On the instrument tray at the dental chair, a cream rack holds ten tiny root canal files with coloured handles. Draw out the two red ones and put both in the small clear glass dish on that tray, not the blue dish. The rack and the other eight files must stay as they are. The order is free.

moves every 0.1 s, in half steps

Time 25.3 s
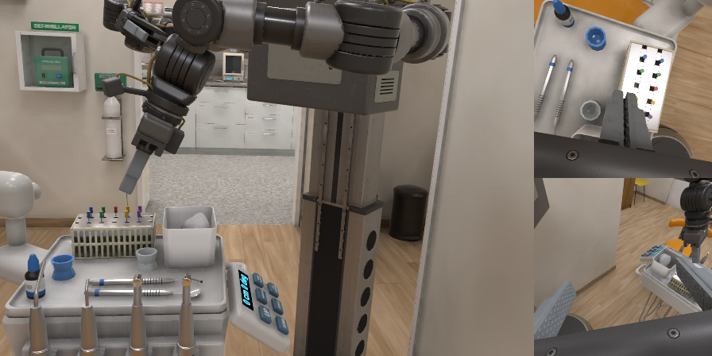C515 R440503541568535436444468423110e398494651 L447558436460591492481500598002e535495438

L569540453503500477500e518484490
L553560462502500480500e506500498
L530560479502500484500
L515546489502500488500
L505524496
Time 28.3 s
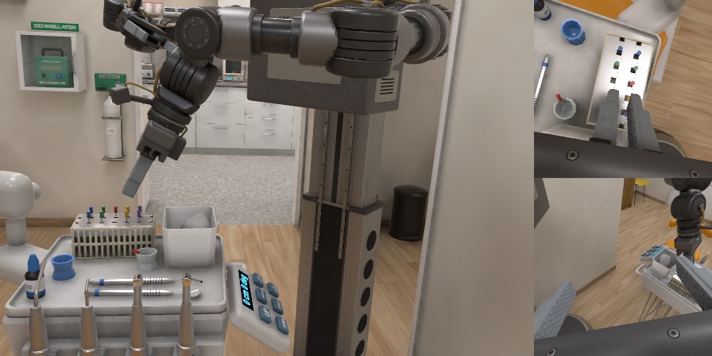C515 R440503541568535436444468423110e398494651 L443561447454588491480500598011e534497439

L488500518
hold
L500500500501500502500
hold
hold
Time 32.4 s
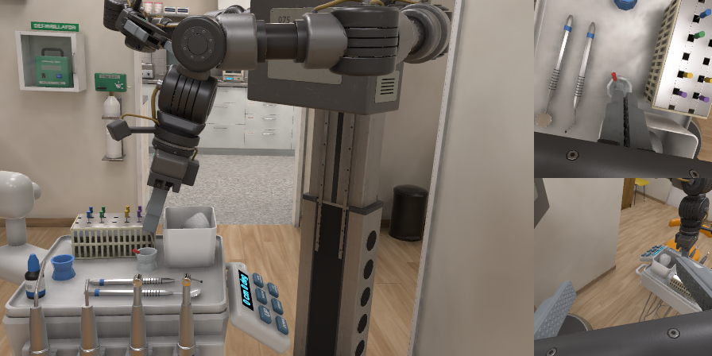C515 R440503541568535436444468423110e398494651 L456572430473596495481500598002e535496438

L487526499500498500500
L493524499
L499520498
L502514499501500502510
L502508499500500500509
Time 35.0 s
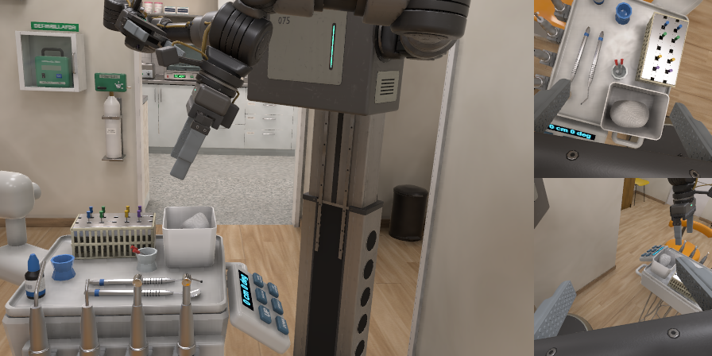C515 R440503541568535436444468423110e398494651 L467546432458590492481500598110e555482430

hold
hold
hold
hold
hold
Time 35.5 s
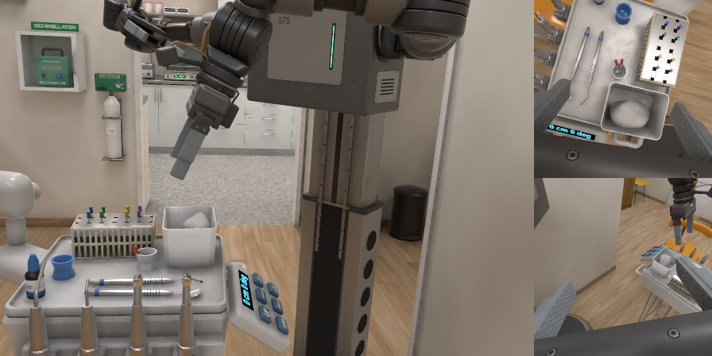C515 R440503541568535436444468423110e398494651 L467546432458590492481500598110e555482430

done
